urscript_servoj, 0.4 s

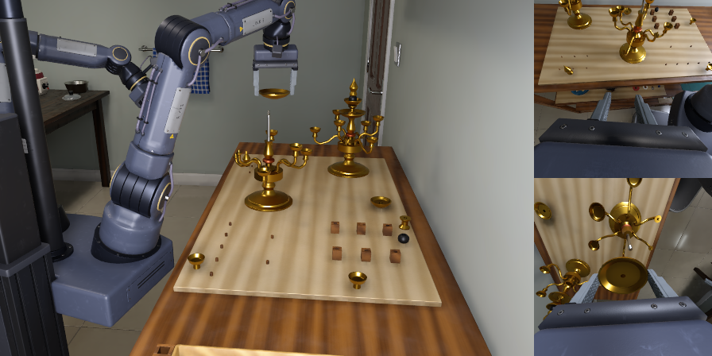R joints -10 7 -25 66 -6 91 135, 443 -387 330, 23 11 -97, -45 89 0, 86. L joints -3 22 33 98 7 47 124, 417 -67 229, 7 -68 -73, -99 -10 0, 42. Torso joints 503. Base. Camera -794 -830 581, 87 33 -36, 35 -94 0
servoj([-0.1688, 0.1211, -0.4374, 1.1496, -0.1063, 1.5908, 2.3602]) # right
rq_move(55) # right
servoj([-0.0568, 0.3817, 0.5757, 1.7165, 0.1190, 0.8198, 2.1606]) # left
rq_move(157) # left
set_torso([0.503])
set_base([0.000, 0.000, 0.0000])

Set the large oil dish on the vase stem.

servoj([-0.1625, -0.0974, -0.4407, 1.3780, -0.1924, 1.5595, 2.3283]) # right
rq_move(78) # right
servoj([-0.0569, 0.3831, 0.5749, 1.7156, 0.1181, 0.8192, 2.1606]) # left
set_base([0.000, 0.000, 0.0005])
